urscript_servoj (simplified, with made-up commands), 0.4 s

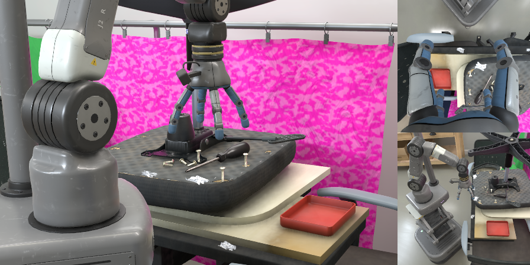R joints -39 13 110 0 58 -51, 286 212 267, 0 0 -100, 0 100 0, 126, tips 0 -73 123, 72 0 123, 0 72 123, -72 0 123. Torso joints 106. Camera 4 -882 533, 22 94 -24, 97 -24 -2
servoj([-0.6730, 0.2200, 1.9151, -0.0003, 1.0076, -0.8976])
rq_move(0)
set_thumb([0.000, -0.073, 0.123])
set_index([0.072, 0.000, 0.123])
set_middle([0.000, 0.072, 0.123])
set_ring([-0.072, 0.000, 0.123])
set_torso([0.106])

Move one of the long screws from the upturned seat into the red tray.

servoj([-0.6726, 0.2125, 1.9049, -0.0003, 1.0251, -0.8981])
set_torso([0.065])
